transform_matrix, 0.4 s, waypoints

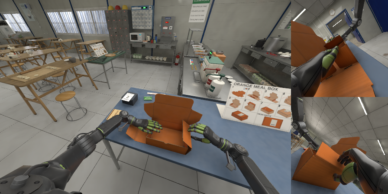R 507 -149 86, 26 82 -51, 15 49 86, 42, tips 15 18 124, 21 75 125, 4 75 125, -12 76 122, -28 78 109. L 477 109 6, -7 -58 -81, -5 81 -58, 27, tips 51 -105 74, 26 -140 101, 4 -153 102, -17 -145 98, -39 -123 85. Base. Camera 104 24 626, 76 23 -61, 29 -96 0
right matrix: -0.956 0.146 0.256 0.507 0.294 0.486 0.823 -0.149 -0.005 0.862 -0.508 0.086; gripper: 0.042; thumb: 0.015 0.018 0.124; index: 0.021 0.075 0.125; middle: 0.004 0.075 0.125; ring: -0.012 0.076 0.122; little: -0.028 0.078 0.109
left matrix: -0.996 -0.048 -0.073 0.477 0.003 0.813 -0.582 0.109 0.087 -0.580 -0.810 0.006; gripper: 0.027; thumb: 0.051 -0.105 0.074; index: 0.026 -0.140 0.101; middle: 0.004 -0.153 0.102; ring: -0.017 -0.145 0.098; little: -0.039 -0.123 0.085
base: 0.000 0.000 0.000

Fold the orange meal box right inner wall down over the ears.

right matrix: -0.973 0.127 0.193 0.508 0.231 0.583 0.779 -0.121 -0.013 0.802 -0.597 0.083; thumb: 0.015 0.018 0.125; ring: -0.012 0.075 0.122
left matrix: -0.995 -0.060 -0.085 0.474 0.000 0.820 -0.572 0.110 0.104 -0.569 -0.816 -0.004; gripper: 0.028; thumb: 0.051 -0.103 0.076; index: 0.027 -0.143 0.097; ring: -0.017 -0.144 0.098; little: -0.040 -0.120 0.087
